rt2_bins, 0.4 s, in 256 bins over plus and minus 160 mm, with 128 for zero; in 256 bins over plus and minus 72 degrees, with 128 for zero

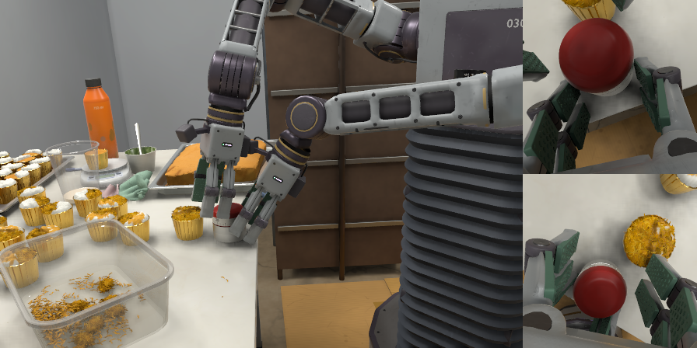R 677 -270 76, 24 -11 -97, -44 -90 -1, 72. L 627 -229 28, 35 -41 -84, -77 -64 -1, 59. Camera 1138 348 383, -66 -68 -32, -71 70 -6

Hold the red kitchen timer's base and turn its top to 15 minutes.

0 128 129 123 128 128 128 91 128 128 128 128 128 128 141
